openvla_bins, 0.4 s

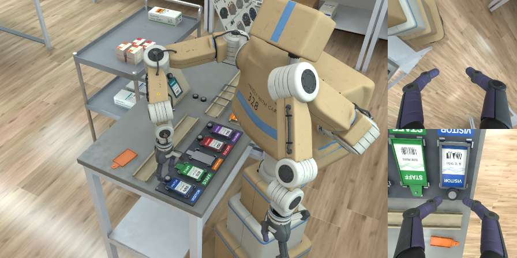R -106 171 1533, 0 75 66, -48 58 -66, 40, tips 0 -28 146, 0 28 147. L 216 331 1102, 0 75 66, 32 63 -71, 53, tips 0 35 146, 0 -35 147. Base. Camera 1204, 0 -75 -66

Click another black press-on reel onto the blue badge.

131 134 131 126 131 128 85 128 127 128 128 129 128 128 128 128 128 128 128 108 128 128 128 128 128 128 128 128 128
